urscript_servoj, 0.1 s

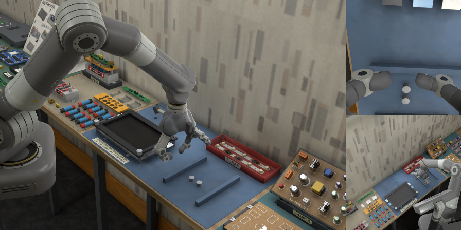R joints 39 35 53 114 -51 57 -10, 548 33 73, 1 1 -100, 88 48 2, 32, tips 0 -29 158, 30 124 157, 0 27 160, -30 125 156. Torso joints 693. Base. Camera 222 -1080 899, 23 83 -50, 97 -25 3
servoj([0.6878, 0.6058, 0.9220, 1.9907, -0.8978, 0.9891, -0.1745])
rq_move(201)
set_thumb([0.000, -0.029, 0.158])
set_index([0.030, 0.124, 0.157])
set_middle([0.000, 0.027, 0.160])
set_ring([-0.030, 0.125, 0.156])
set_torso([0.693])
set_base([0.000, 0.000, 0.0000])

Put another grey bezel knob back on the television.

servoj([0.7125, 0.6547, 0.8774, 1.8951, -0.9178, 1.0283, -0.2849])
set_thumb([0.000, -0.028, 0.158])
